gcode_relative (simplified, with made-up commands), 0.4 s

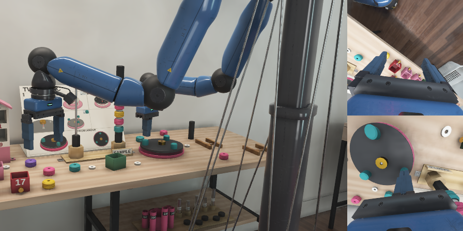R 511 -149 848, 0 0 -100, 14 99 0, 0. L 449 454 958, 0 0 -100, 0 100 0, 94. Base. Camera -376 1167 1273, 49 -85 -21, -86 -51 6

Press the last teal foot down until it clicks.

T1 G91 G1 X-57.7 Y32.8 Z61.4 A0.5 B0.0 C0.1 S51.3
